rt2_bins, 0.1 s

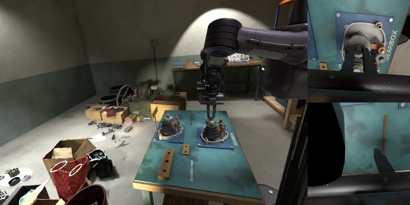R 383 -179 146, 0 0 -100, 100 1 0, 60. L 364 -17 120, 0 0 -100, -100 0 0, 16. Base. Camera 439 776 508, 27 -90 -35, -96 -25 -10

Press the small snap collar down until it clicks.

0 128 128 128 128 128 128 116 128 128 128 128 128 128 186 128 128 128
